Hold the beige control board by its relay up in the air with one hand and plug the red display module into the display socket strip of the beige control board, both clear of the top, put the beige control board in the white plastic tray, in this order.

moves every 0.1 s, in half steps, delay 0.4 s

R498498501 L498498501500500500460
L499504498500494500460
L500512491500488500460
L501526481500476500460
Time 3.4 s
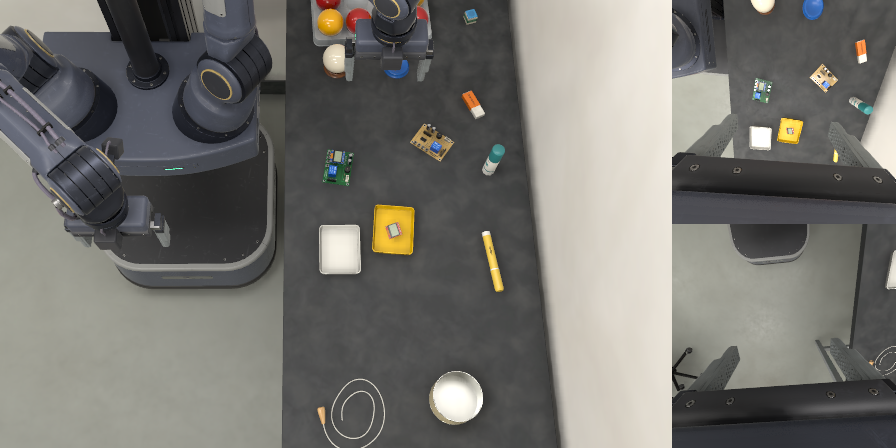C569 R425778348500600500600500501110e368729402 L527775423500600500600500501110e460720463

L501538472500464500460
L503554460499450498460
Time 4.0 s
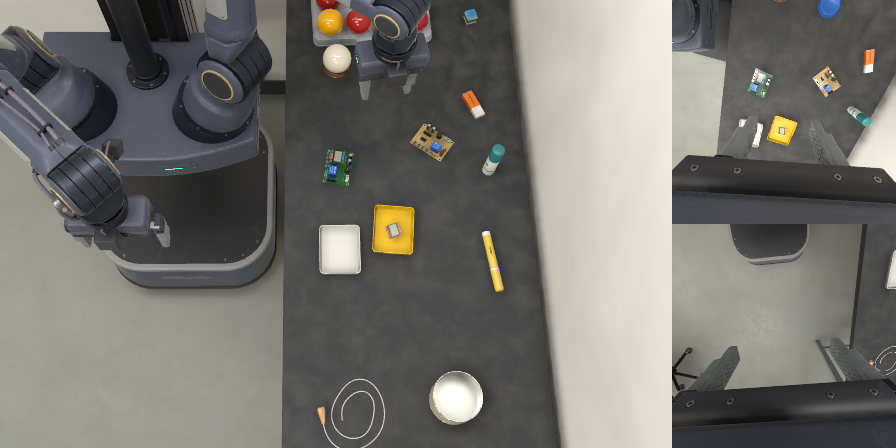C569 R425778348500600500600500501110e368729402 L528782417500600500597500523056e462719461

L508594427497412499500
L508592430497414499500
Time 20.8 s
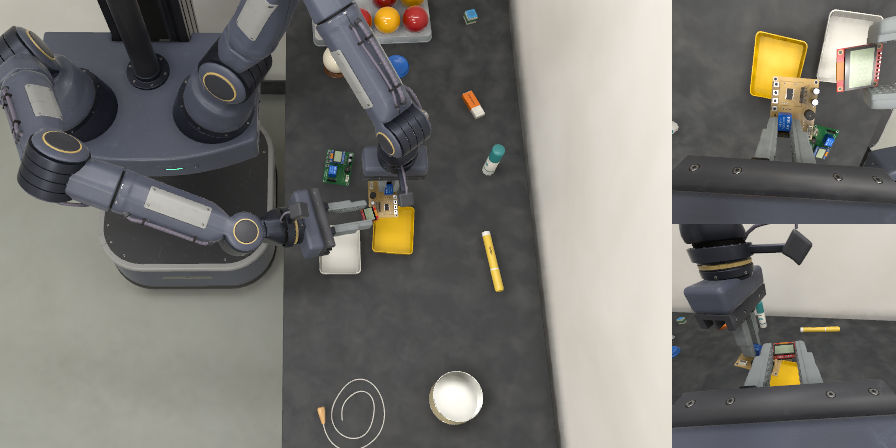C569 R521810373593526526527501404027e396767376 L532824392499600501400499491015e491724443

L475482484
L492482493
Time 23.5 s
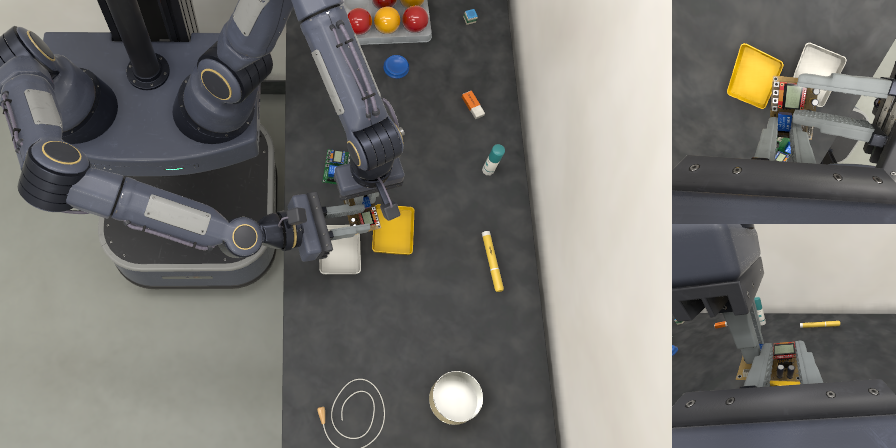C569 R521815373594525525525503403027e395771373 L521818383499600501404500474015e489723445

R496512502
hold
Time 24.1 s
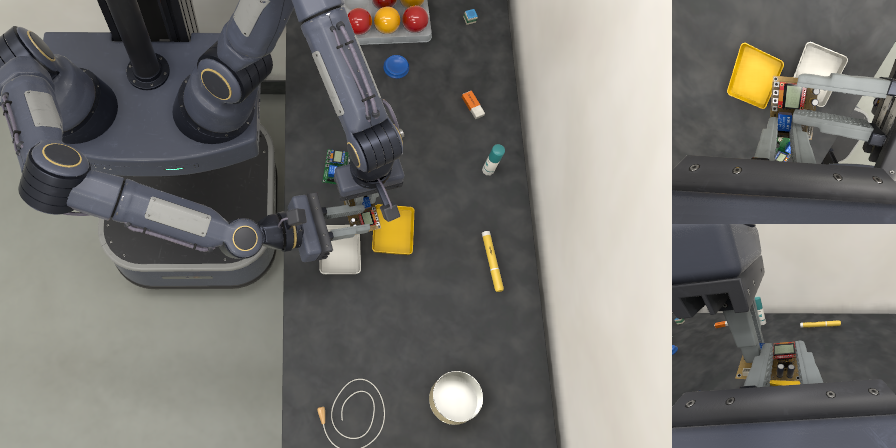C569 R521816373594524526526503403027e395772373 L521818383500600502404500474015e489723444

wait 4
R496504500
R496498500
R496494502
R496492502
R496488502 L501500502495498498500
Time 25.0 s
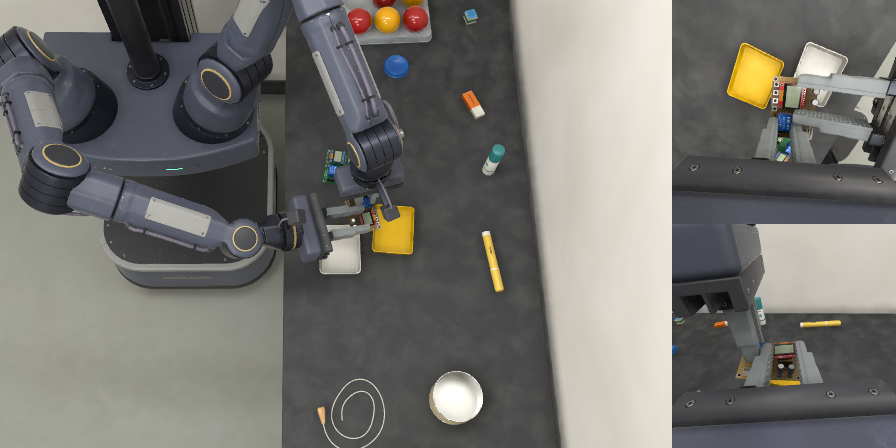C569 R521816373594524526526503403027e395772373 L521818383500600502404500474015e489723444

R498486501 L501502502488498495500
L500504504484498495500
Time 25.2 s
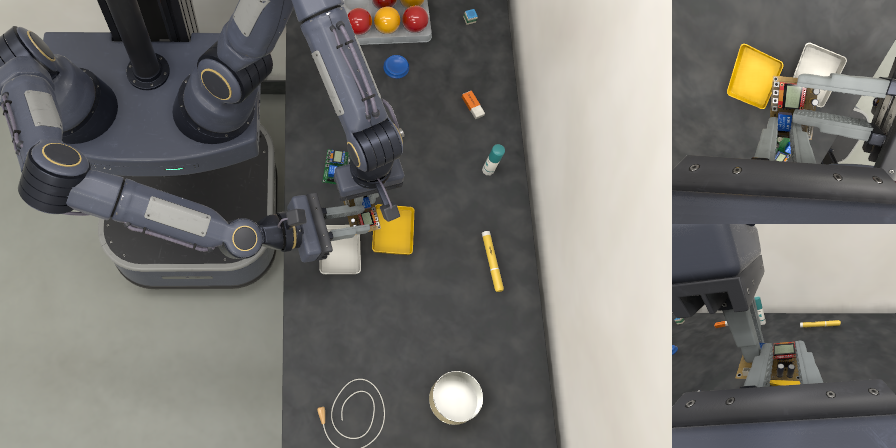C569 R521816373594524526526503403027e395771373 L521818383500600501404500474015e489723444

R496494502 L496506505482500496500
L496506502482502496500
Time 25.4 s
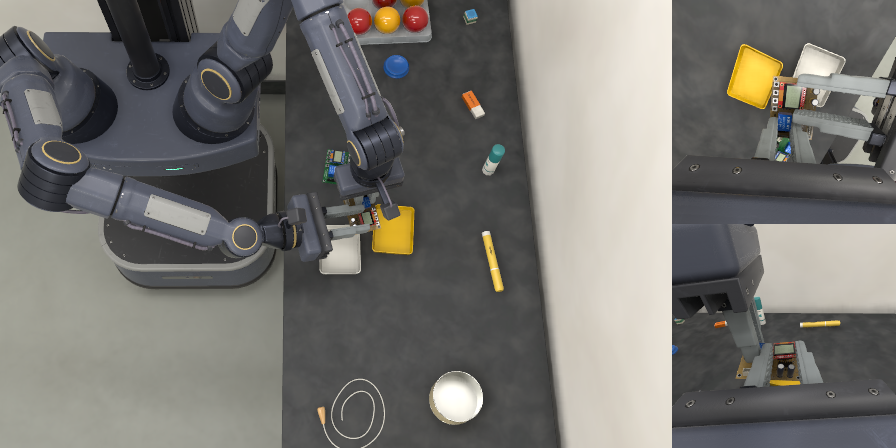C569 R521815373593525525525503403027e395771374 L521817383499600500404499474015e489723445

L499502503486500496500
L499500503492500498500
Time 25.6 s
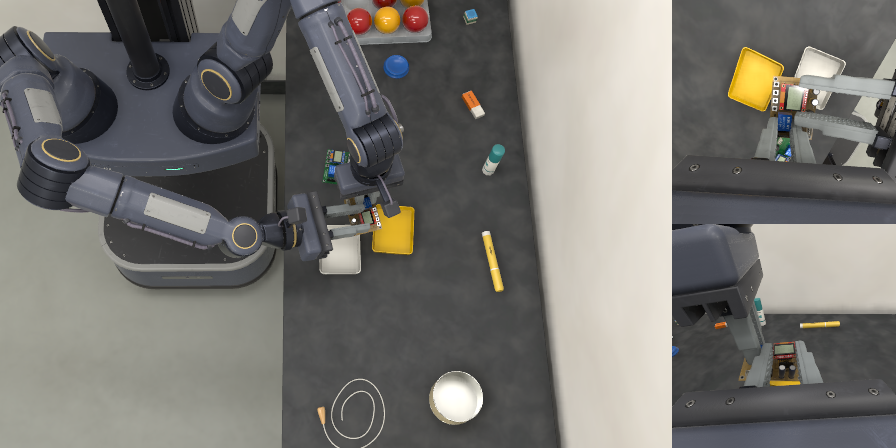C569 R521814373593525525525503403027e395770374 L521818383500600498404500473015e487722446

hold
hold
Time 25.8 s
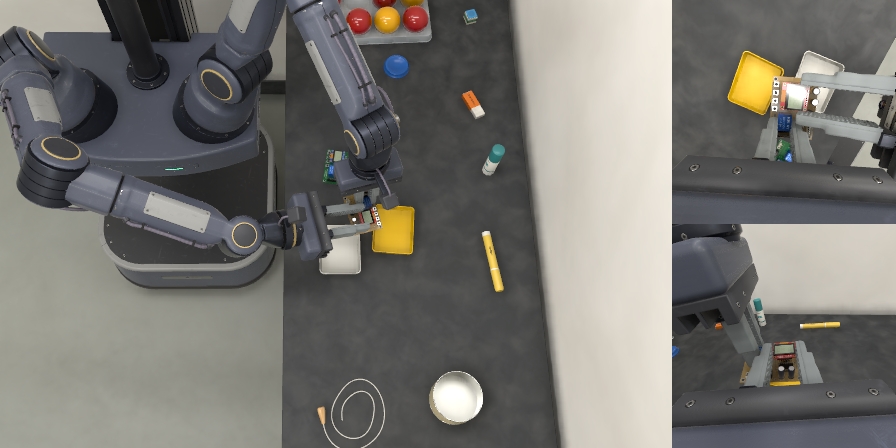C569 R521813373593525526526503403027e395769374 L521818383502600491404500473015e484722448

R501500502502498499500
R502502504503498501500
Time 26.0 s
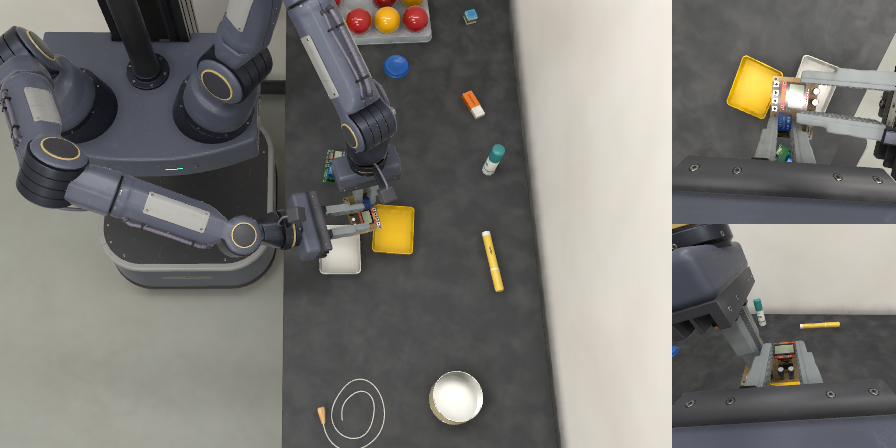C569 R521813373593525525525503403027e395769374 L521819383504599484404499473015e482721449

R502504504503498501500
R499504503
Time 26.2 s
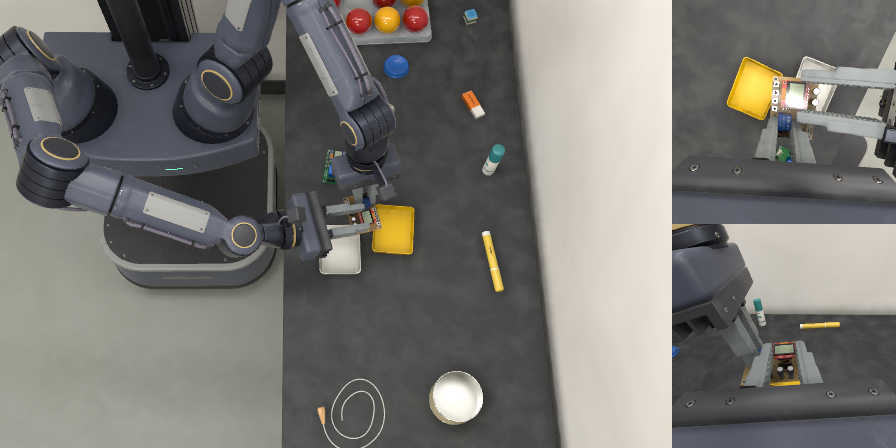C569 R521813373593525525525503403027e395769374 L521819383504598483404499473015e482721450

R498506501
R496504502
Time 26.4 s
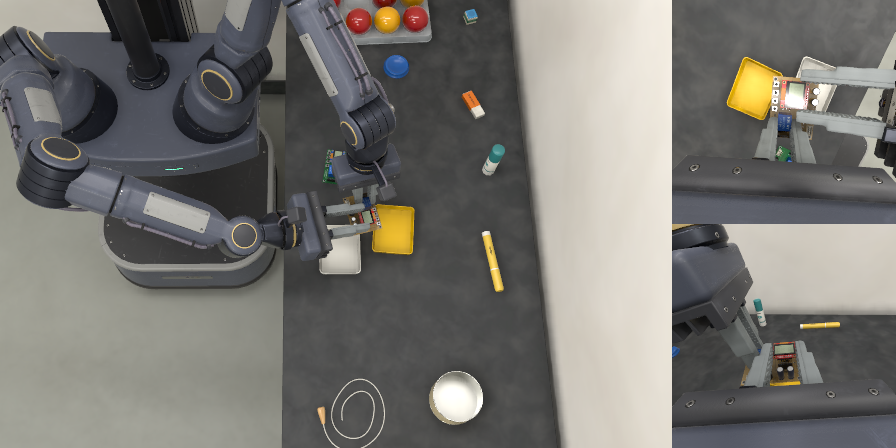C569 R521813373593525526526504404027e395770374 L521819383504598483404499473015e482721450

R497508504
R499508503
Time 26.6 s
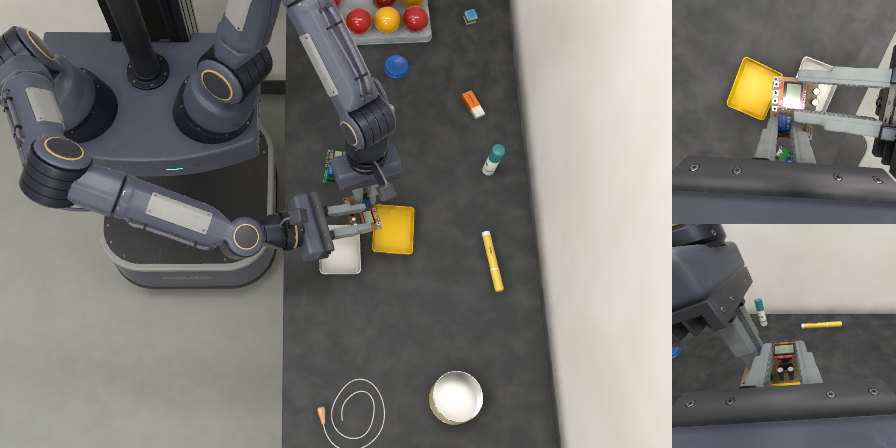C569 R521814373593525527527505404027e396770374 L521819383504598483404499473015e482721450

R498510501
R498510501
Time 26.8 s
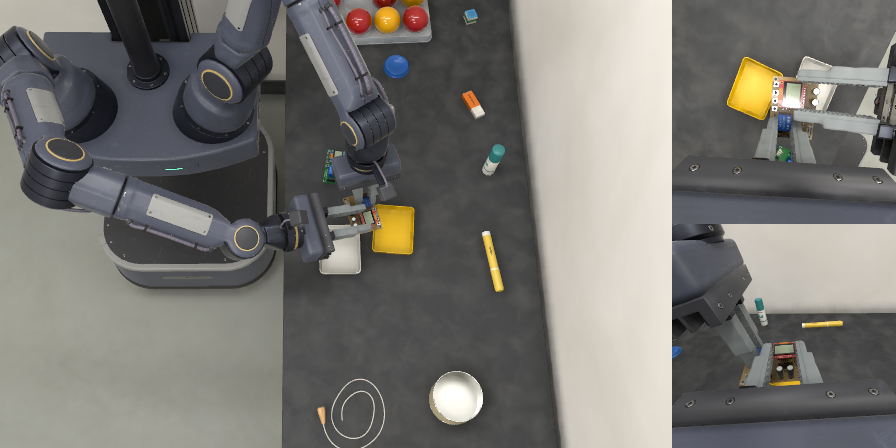C569 R521814373593525527527505404027e396771374 L521819383504598483404499473015e482721449

R498510501
R498510501 L498492501497500499500
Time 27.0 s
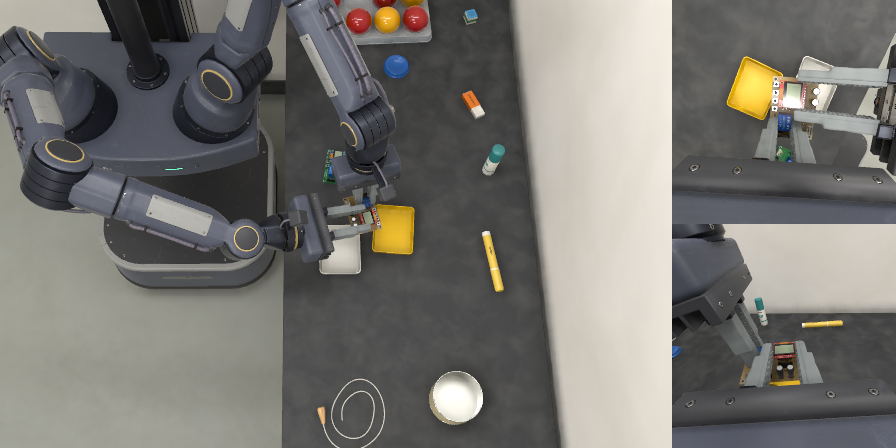C569 R521815373593525527527505404027e396771374 L521820383504599483404500473015e482721449

R498512501
R498512501
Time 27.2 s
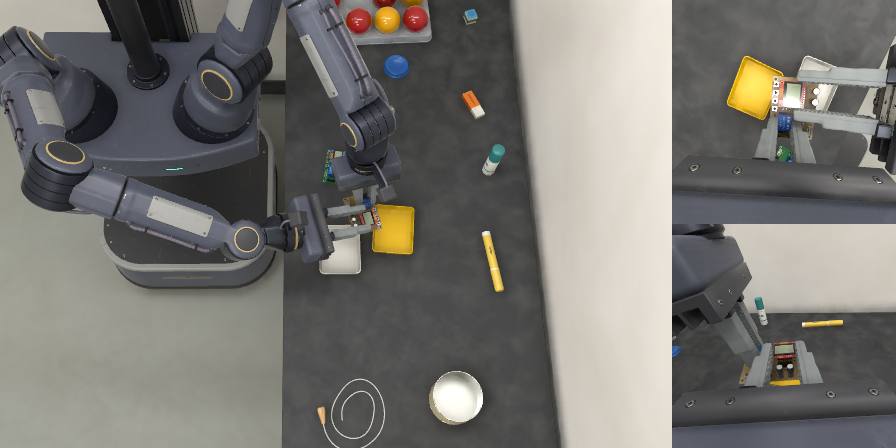C569 R521816373593524527527505404027e396772374 L521820383504599484404500473015e482721449

R498512501
R496512502
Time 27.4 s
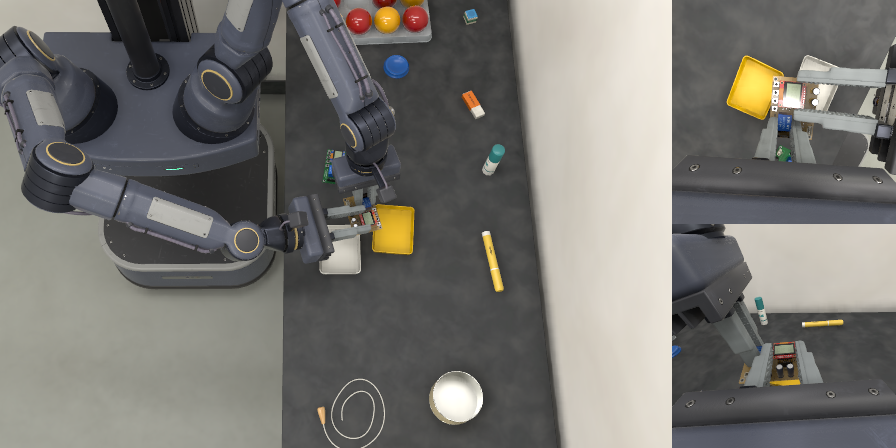C569 R521816373593524527527505404027e396772373 L521820383504599484404500473015e482721449

R496512502
hold
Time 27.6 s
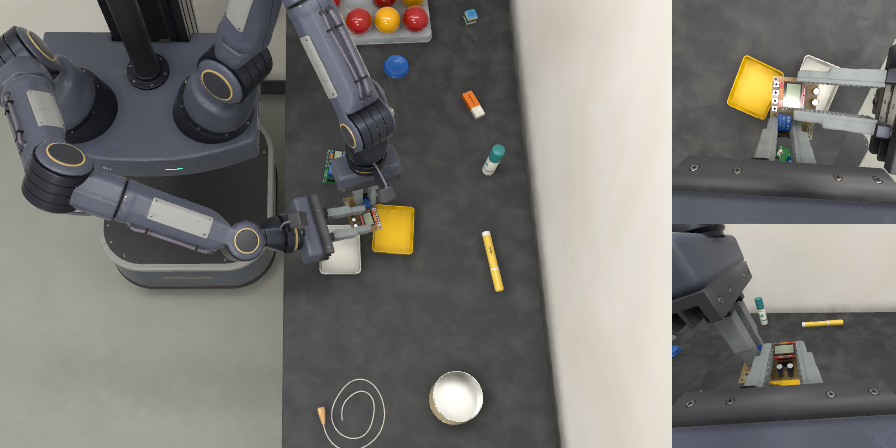C569 R521816373593524528527505404027e396772373 L521820383505599484404500473015e483721449

hold
hold
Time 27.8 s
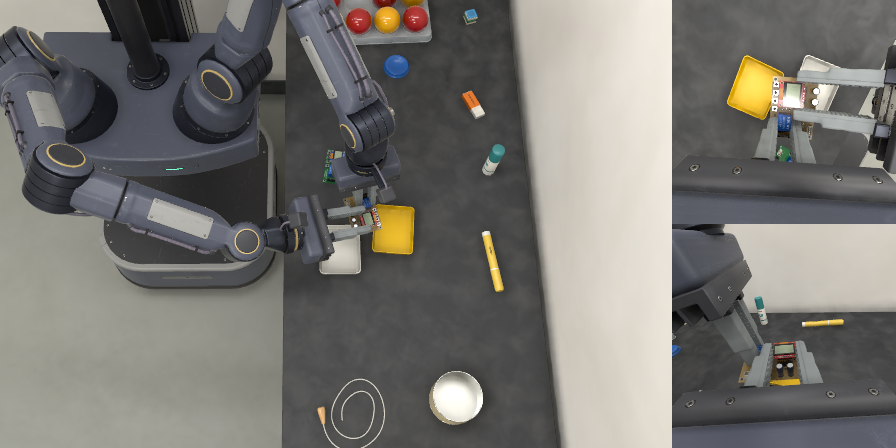C569 R521817373593524528527505404027e396773373 L521820383505599484404500473015e483721449

hold
hold
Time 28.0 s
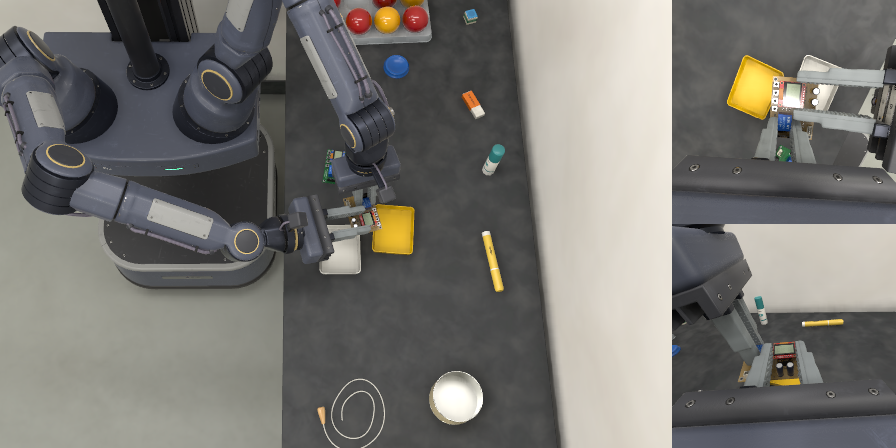C569 R521817373593524527527505404027e396773373 L521820383505599484404500473015e483721449

hold
hold
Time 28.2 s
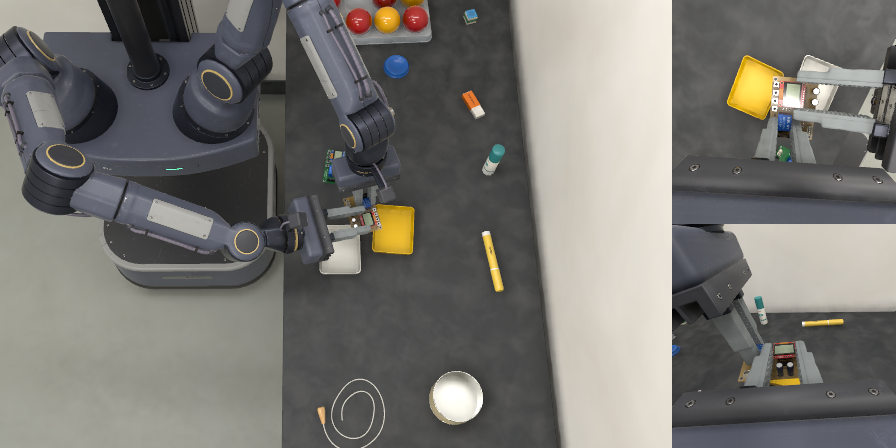C569 R521817373593524527527505404027e396773373 L521820383505599484404500473015e483721449

hold
R498502501
R498496501
R498492501
R496490502
hold
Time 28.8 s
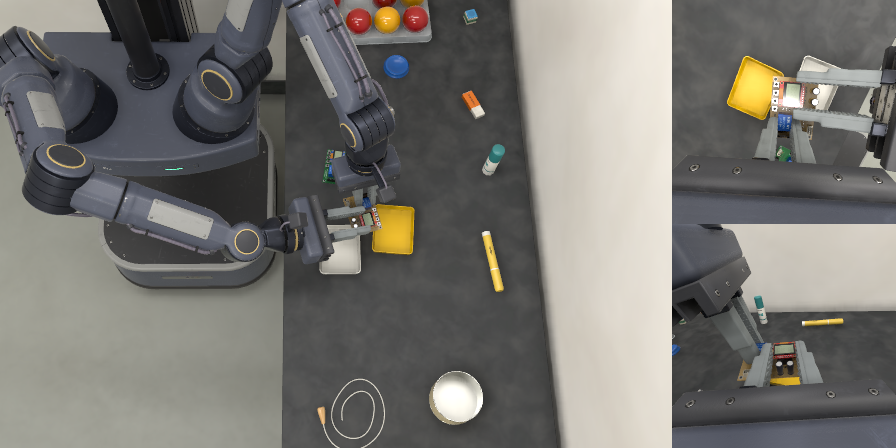C569 R521817373593524527527505404027e396773373 L521820383505599484404500473015e482721449

hold
hold
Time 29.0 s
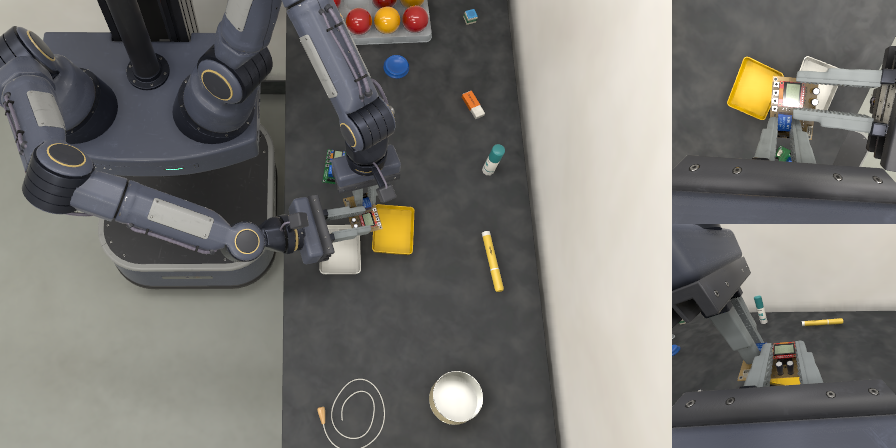C569 R521817373593524527527505404027e396772373 L521820383505599483404500473015e482721449

hold
hold
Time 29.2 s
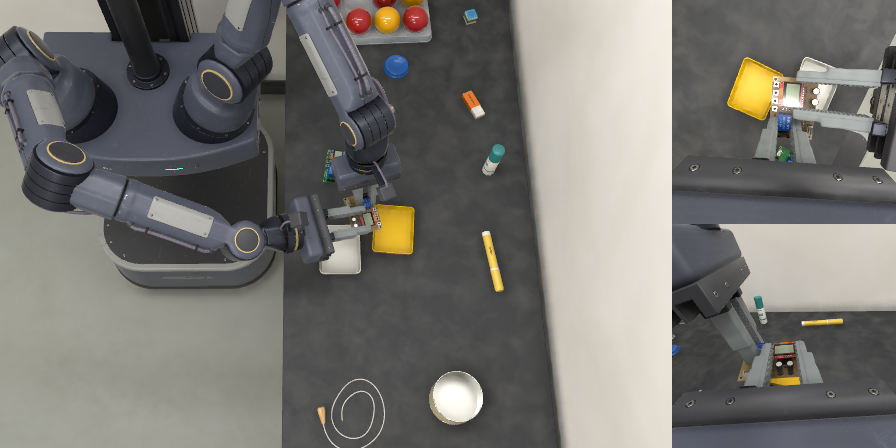C569 R521816373593525527527505404027e396772374 L521819383504598483404500473015e482721450

R498494501
R498494501500500500510
R498496501499500498505
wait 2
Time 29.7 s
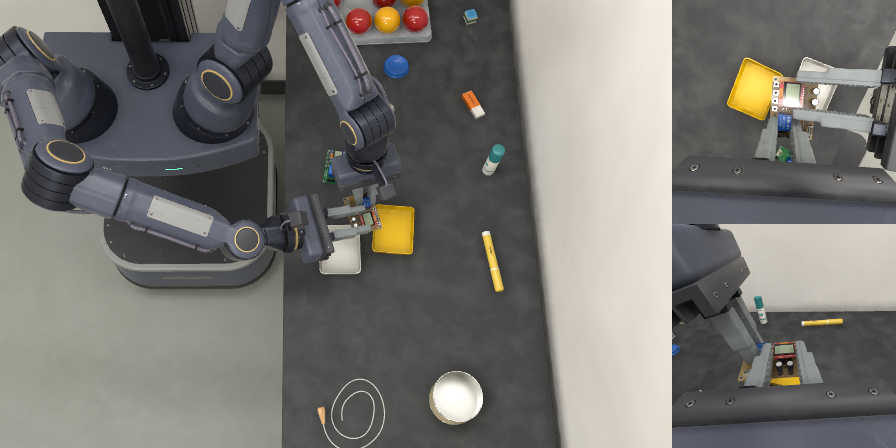C569 R521816373593525527527505404027e396771374 L521819383504598482404499473015e481721450

hold
R497498504
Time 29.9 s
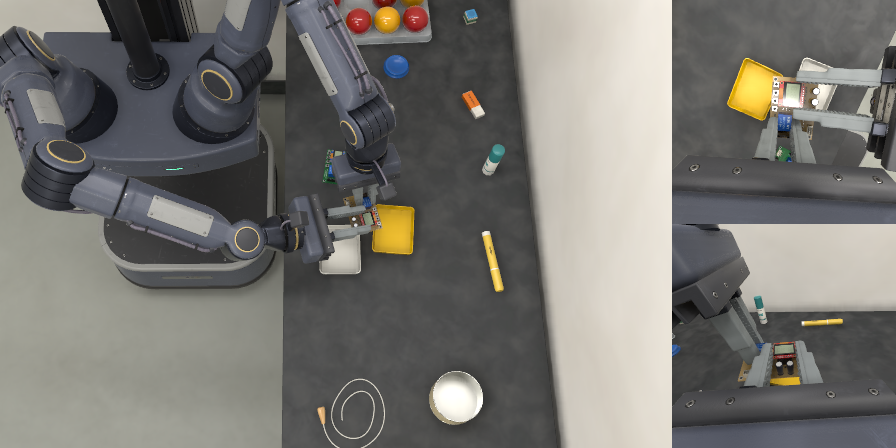C569 R521816373593525527527505404027e396771374 L521819383504598482404500473015e481721450

R495498503
R485490497
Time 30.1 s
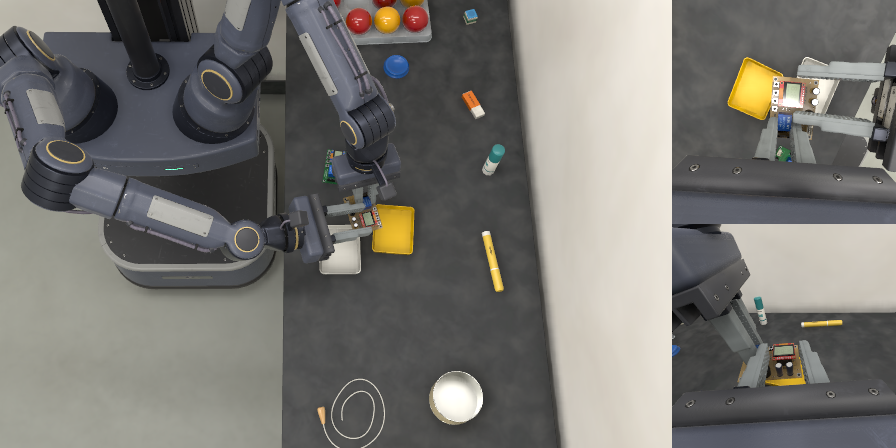C569 R521815373593525527527505404037e396771374 L521819383505598483404500473015e482721450

R473482492
R458474486
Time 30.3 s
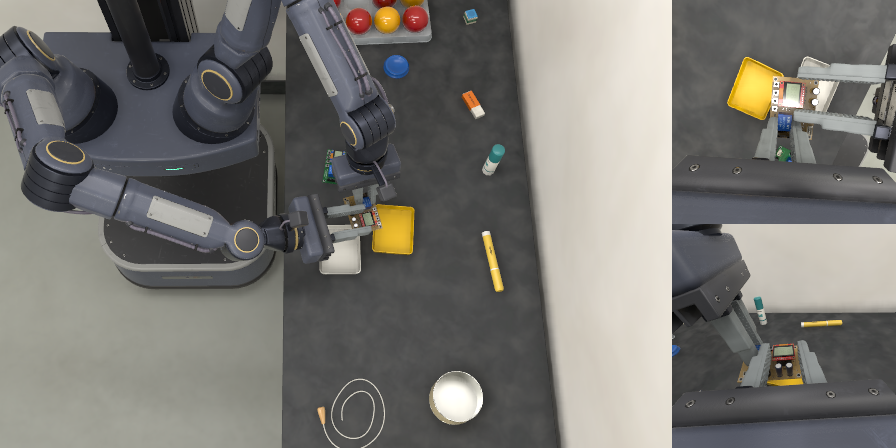C569 R521816373593525527527505404032e396771374 L521819383505598483404500473015e482721450

R446466479500500500528
R431462474
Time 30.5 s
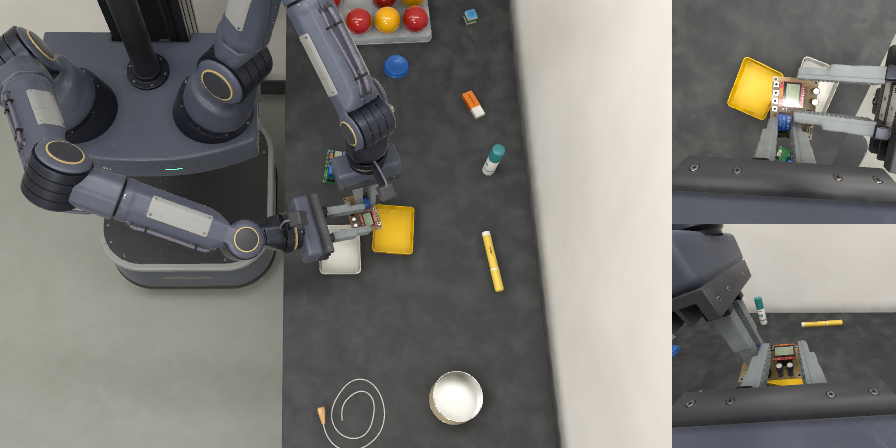C569 R521815373593525527527505404032e396771374 L521819383504598483404500473015e482721450

R421462472 L496500500
R416464470 L490510494498506501500
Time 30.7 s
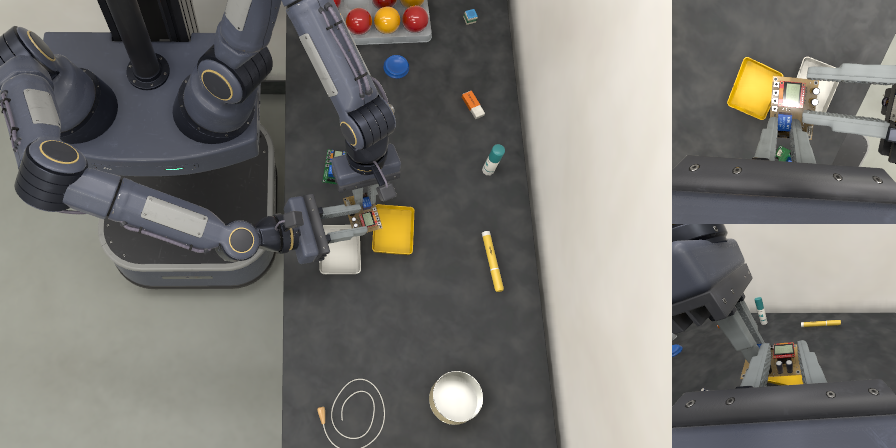C569 R518814372593525527527505404032e393770373 L521819383504598483404500473015e482721450

R423468476 L482522484498514501500
R438476479 L471540472497524499500
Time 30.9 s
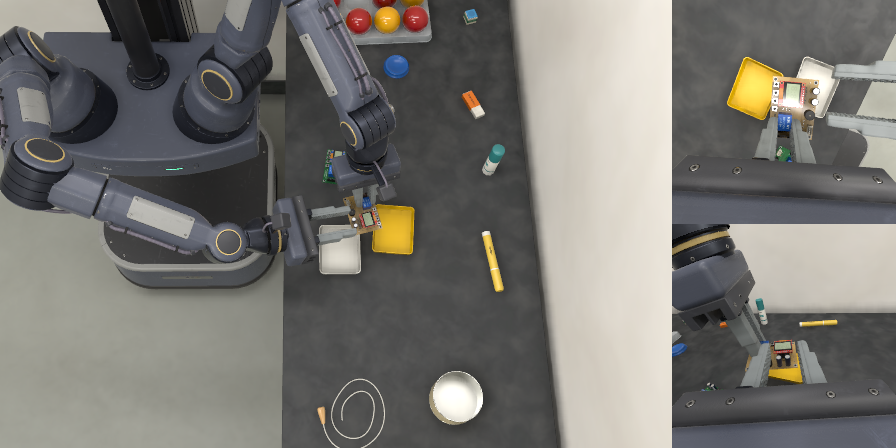C569 R513810369593525527527505404032e388766372 L521819383504598483404500473015e482721450

R459484488 L462556464496532500500
R481490494 L467566468496528500500
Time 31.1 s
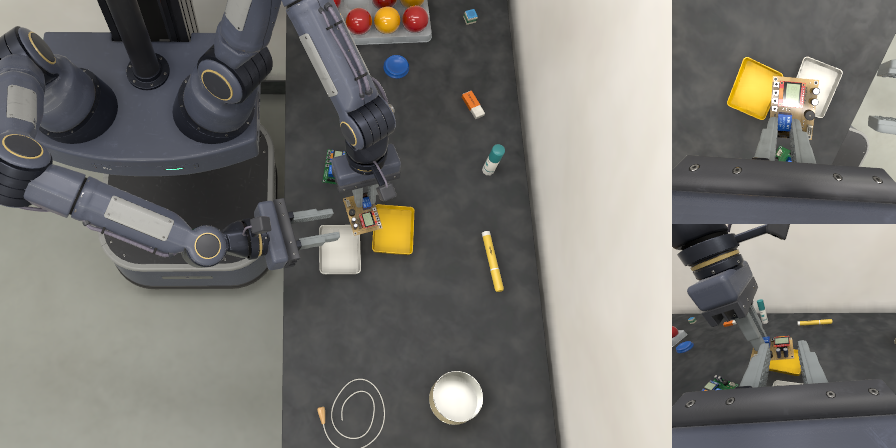C569 R504806366593525527526504404040e380762372 L521819383504598483404500473015e482721449

R493494499 L474570478496520500500
L484560488496510500500
